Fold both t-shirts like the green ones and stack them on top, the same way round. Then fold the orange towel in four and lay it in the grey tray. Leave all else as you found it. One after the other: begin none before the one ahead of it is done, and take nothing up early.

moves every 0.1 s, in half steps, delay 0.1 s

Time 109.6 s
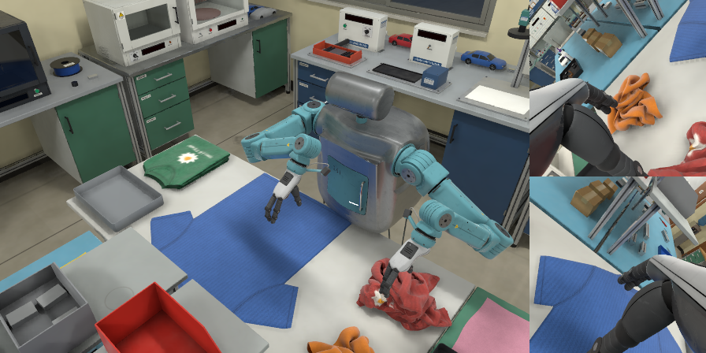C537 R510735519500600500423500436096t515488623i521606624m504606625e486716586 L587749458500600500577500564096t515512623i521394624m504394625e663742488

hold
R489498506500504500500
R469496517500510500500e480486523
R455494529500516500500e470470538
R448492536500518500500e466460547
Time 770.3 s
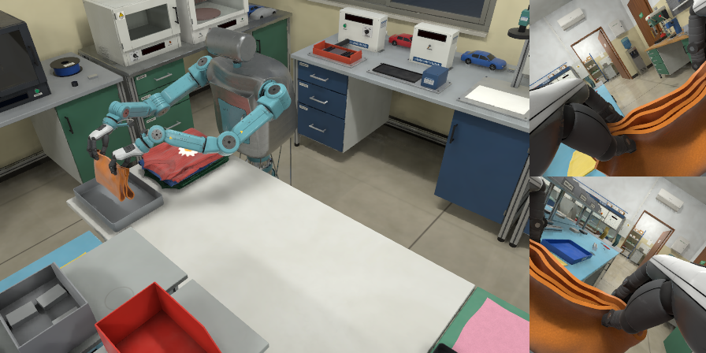C537 R319750630489588453440456433003t514535626i520554625m504553625e362746733 L345750603453588490568544559005t516469626i521450625m509448626e454740631

hold
hold
hold
hold
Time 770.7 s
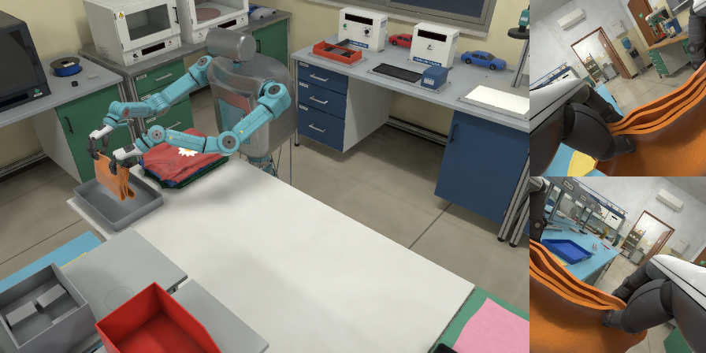C537 R319750630489588453440456433003t514535626i520554626m504553625e362746733 L345750603453588490568544559005t516469626i521450625m509448626e454740631

hold
hold
hold
hold
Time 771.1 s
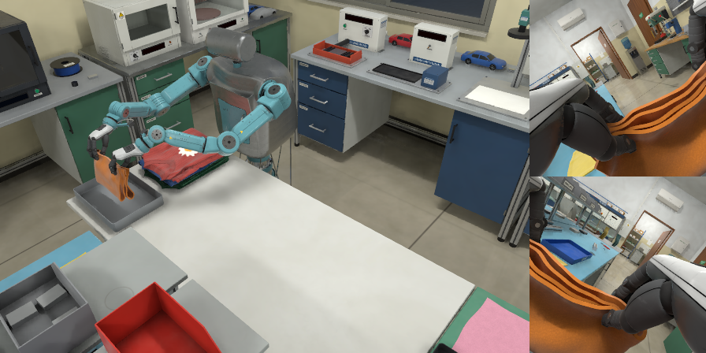C537 R319750630489588453440456433003t514535626i520554626m504553625e362746733 L345750603453588490568544559005t516469626i521450625m509448626e454740631

hold
hold
hold
hold
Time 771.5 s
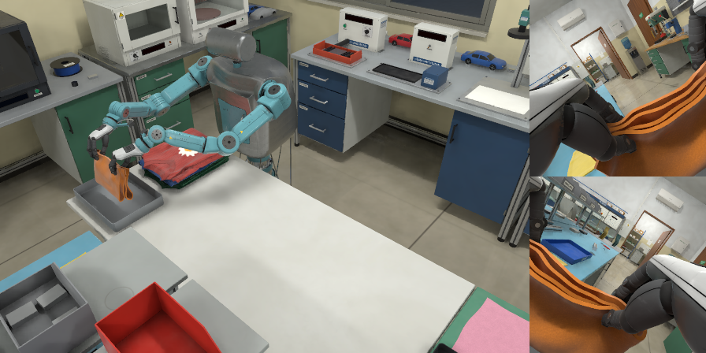C537 R319750630489588453440456433003t514535626i520554626m504553625e362746733 L345750603453588490568544559005t516469626i521450625m509448626e454740631

hold
hold
hold
hold
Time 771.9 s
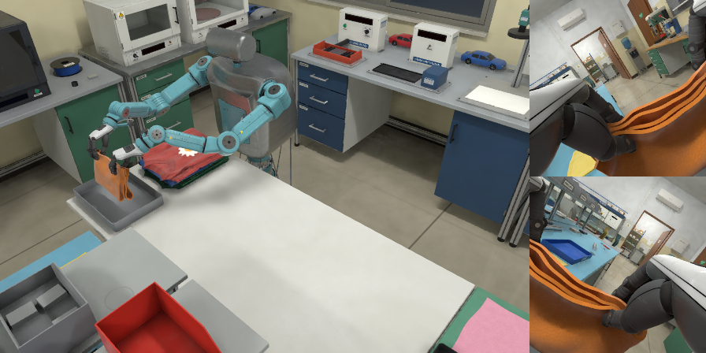C537 R319750630489588453440456433003t514535626i520554626m504553625e362746733 L345750603453588490568544559005t516469626i521450625m509448626e454740631

hold
hold
R495502495 L495502495
R489506490 L489506490
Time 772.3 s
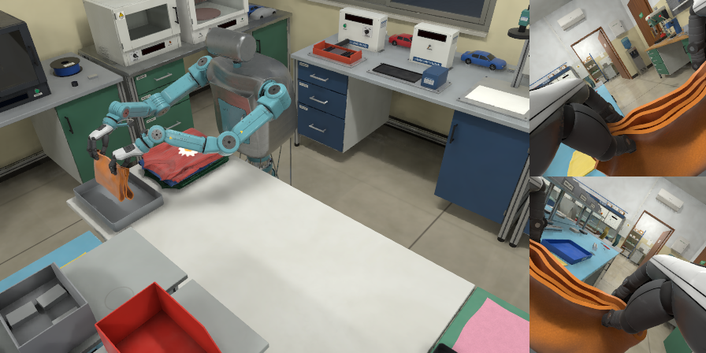C537 R319750630489588453440456433003t514535626i520554626m504553625e362746733 L345750603453588490568544559005t516469626i521450625m509448626e454740631

R486508486500500502500 L486508488498500502500
R484510485 L486508486
R484510485498498502500 L486510488
R484512485 L486512488500498502500
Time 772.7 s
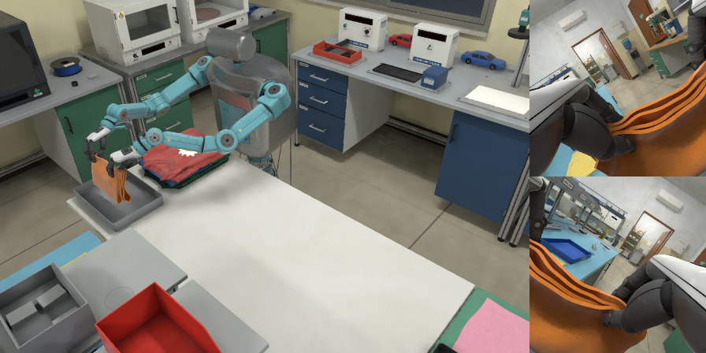C537 R316752627488587453441456433003t514535626i520554626m504553625e362744730 L343752601452587489568545558005t516469626i521450625m509448626e452738632

R486514488498500502500 L486516488498498502500e491484505
R486516488 L486518486498498502500e491480503
R488520488498500502500 L488518486e489482506
R488524488 L487522490498500502500e489488508
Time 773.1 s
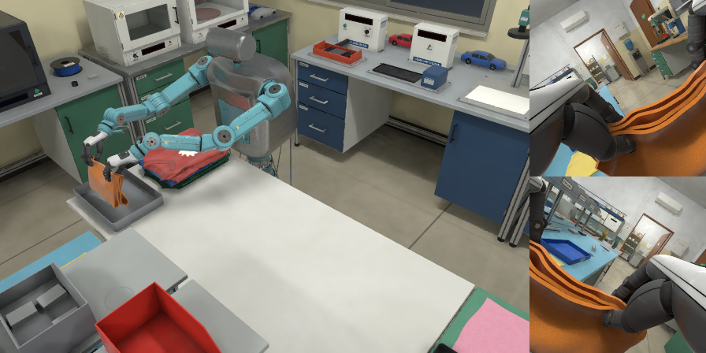C537 R313755624487587452442454433003t514535626i520554626m504553625e363743727 L339755598451587487567546559005t516469626i521450625m509448626e450735634

R488528488498500502500 L489526490e491490509
R490530488497500504500 L492532489498500502500e490490513
R493532491497500504500 L493532491497500504500e490490515
R496532497 L494530497e490492513
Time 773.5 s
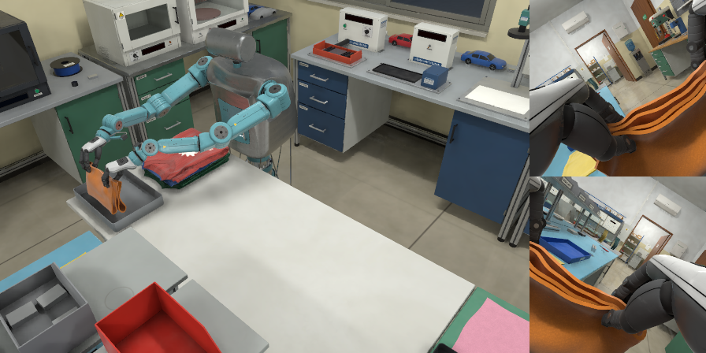C537 R310760621486585450443452434003t514535626i520554626m504553625e365743725 L337761595451586486566548558005t516469626i521450625m509448626e447732636

R503526505507500495500 L503526505505500495500e495492503
R512522512514500486500 L512520512514500486500e501490494
R518516517517500482500 L520516517517500482500e508492485
R521516522517500482500 L523516522517500482500e511498480
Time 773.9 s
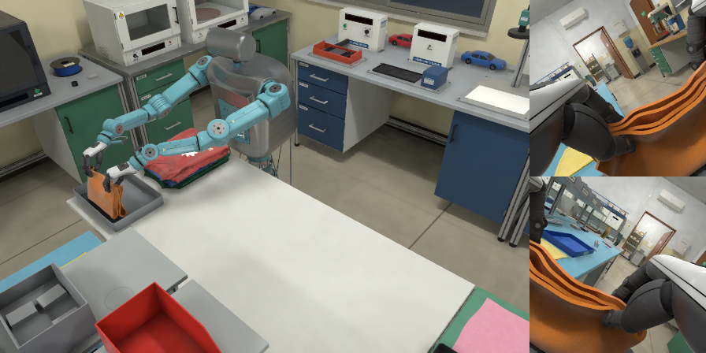C537 R311766622490588453441457432003t514535626i520554626m504552625e365743724 L338766596453588489567543560005t515469626i521450625m509448626e446731637

R521518522515500484500 L521520522515500484500e513500480
R519520521514500488500 L519520519514500486500e511496483
R519520519512500490500 L519520519512500488500e513498484
R519520519510500489500 L519520519509500491500e515504484
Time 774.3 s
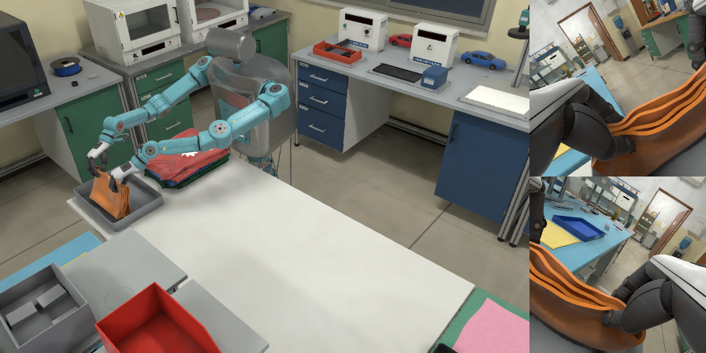C537 R316771627499593463437471428003t514535626i520554625m504552625e364744726 L342771601463593499571529564005t515470626i521451625m509449626e449730633

R517524519508500491500 L519524519507500493500
R516524517505500495500 L518524517505502493500
R516526515505498495500 L516526515505502495500
R516524515 L516524515505500497500
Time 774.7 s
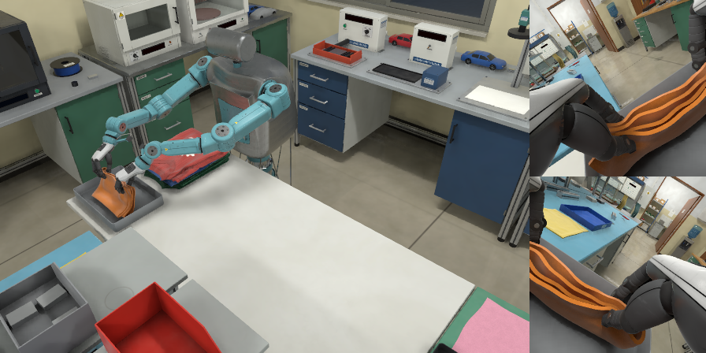C537 R320775631504595468436479427003t514534626i520554625m504552625e364747729 L346775605469595504573521565005t515470626i521451625m509449626e452732630

R514524514503500496500 L516524515
R514524514 L514524514502500498500
R512524514 L512524512
R512522512 L512522514
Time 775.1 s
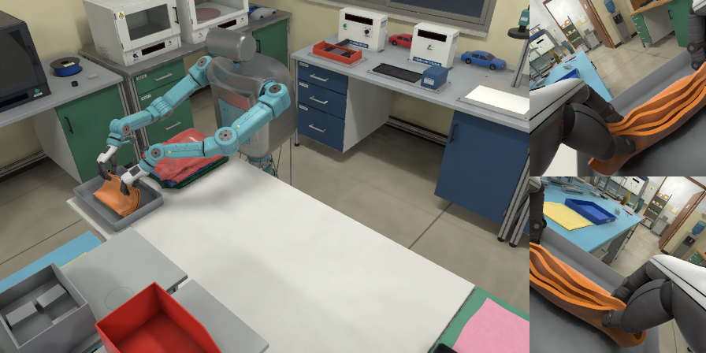C537 R323781634507595470435481426003t514534626i520554625m504552625e365751732 L350781608470595506573519566005t515470626i521451625m509449626e455736628

R512520512 L512522512
R510522512 L511520510
R509520509500500502500 L509520509500500500500
R509518508 L509518509498502502500
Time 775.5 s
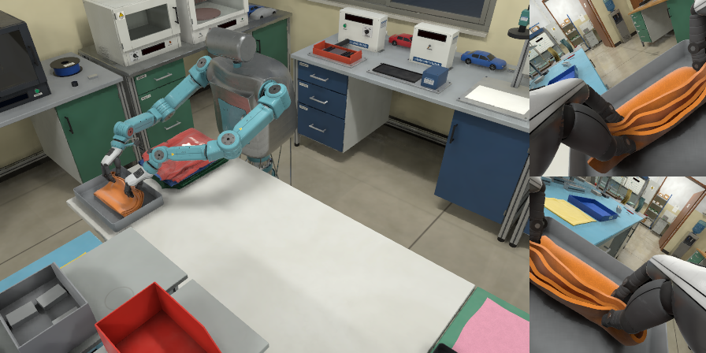C537 R325785637507595470435481426003t514534626i520554625m504552625e366755736 L352785611470595506573519566005t515470626i521451625m509449626e458739627

R507516507 L509516508
R505516505500500500500 L507516505
R504510503
hold
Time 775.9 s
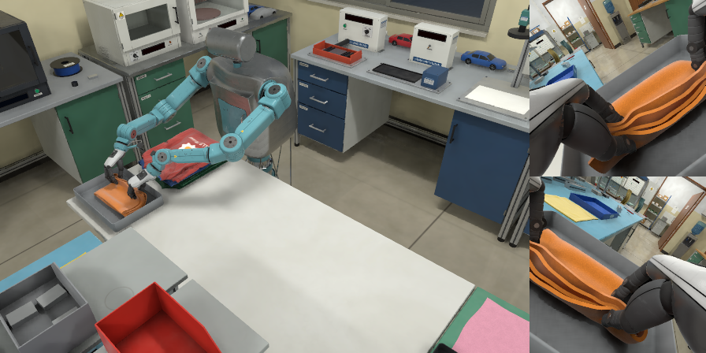C537 R327789638506595469436480426003t514534626i520554625m504552625e367758738 L354789612469595505573520565005t515470626i521451625m509449626e460742626

L500500500
hold
R500500500500500500500
L500500500500498500500
Rt504531486i499484492m500493496 Lt503468487i498515493m496509495
Rt502510495i500501498m500506499 L500500502500500500500t501487495i500495500m496494499
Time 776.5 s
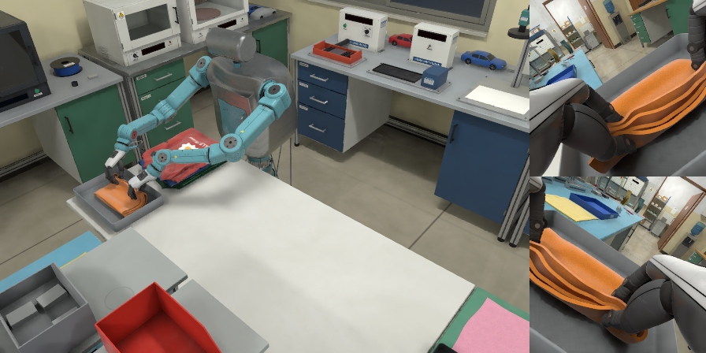C537 R327789639505595469436480426003t514534626i520554625m504552625e367758738 L354789612469595505573520565005t515470626i521451625m509449626e460743626

Rt501491498i502515500m500517500 Lt500505499i500481501m498484500
Rt502487499i504518500m501519500 Lt501509499i500479500m499480500
Rt502485499i503517500m501517500 Lt501512499i499480498m499482499
Rt501490500i501509500m500507500 Lt500508500i500490499m499491500
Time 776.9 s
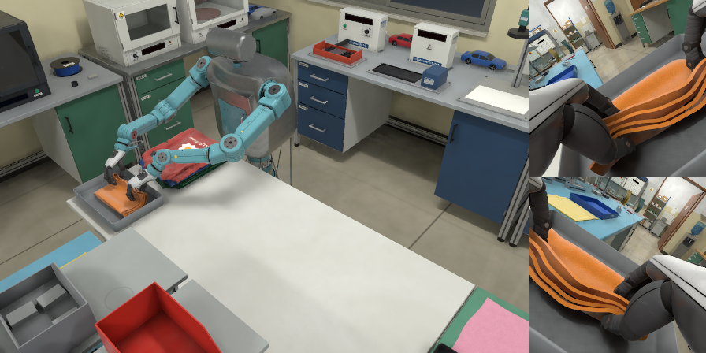C537 R327789639505595469436480426022t515529624i520565625m504566625e367758738 L354789613469595505573520565021t515472625i521436626m505435626e460743626

Rt500498500i500502500m500501500 Lt500502500i500497500m499498500
Ri500498501 Li500502500m500502500
Li500502500
hold
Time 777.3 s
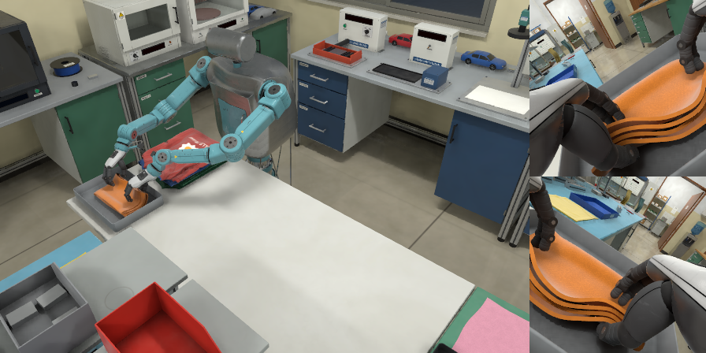C537 R327789639505595469436480426037t515520624i521573625m504573625e367758738 L354789612469595505573520565037t515479624i521427625m504427625e460743626

Ri500499500
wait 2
R503500505 L504500503
R507498509 L507498505
R508496511 L511496508
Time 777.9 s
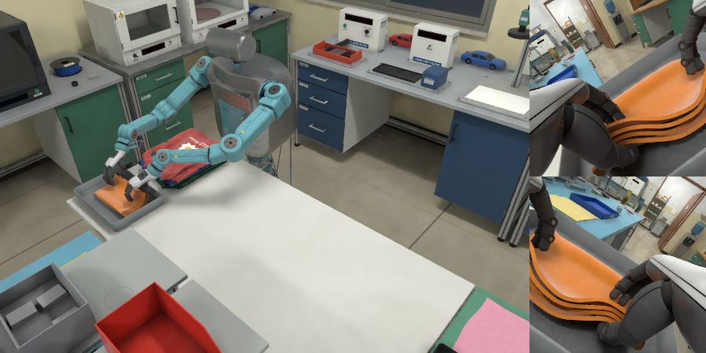C537 R328789639505595469436480426036t515521624i521572626m504572625e367758739 L354789613469595505573520565036t515479624i521428625m504428625e460743626

R508494511 L511494510498500500500
R511492510 L513492510
R511490510 L510490512500502498500e510492487
R509488509 L511488510
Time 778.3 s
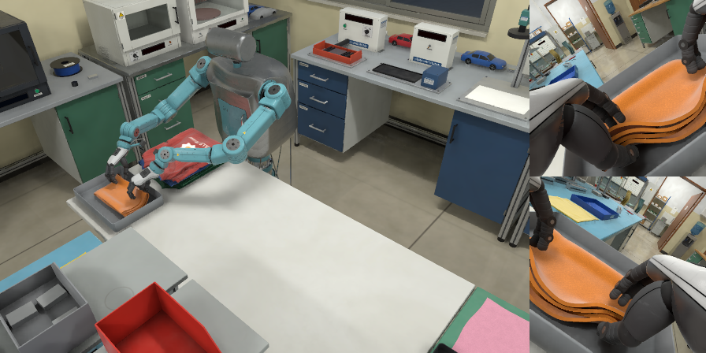C537 R330788641505595469436480426036t515521624i521572626m504572625e367760742 L357788615469595504573521565036t515479624i521428625m504428625e462744625

R509488509502500498500 L509486508502500498500
R507488507 L507486507
R505486505 L503486505
L502492502
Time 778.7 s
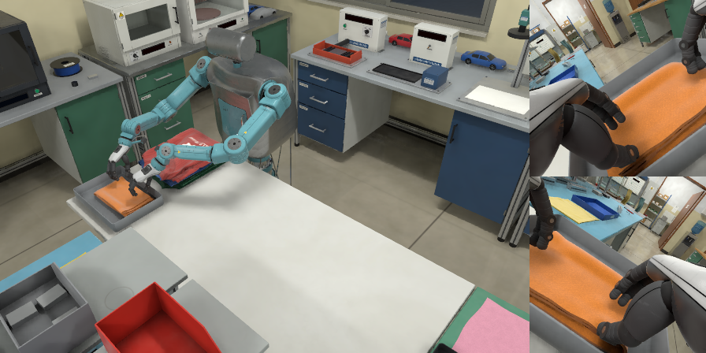C537 R331785643506595470435481426036t515521624i521572626m504572625e366760743 L358785617470595506573519565036t515479624i521428625m504428625e464742622

hold
R500500500
hold
R500498500t500498500i500502499m500502500 Lt500502500i500498500m500498500
R502488502t500492500i500508499m500508500 L502488502t500508500i500492500m500492500
R502474502t500487500i500514500m500513500 L504474503t500513500i500487500m500487500
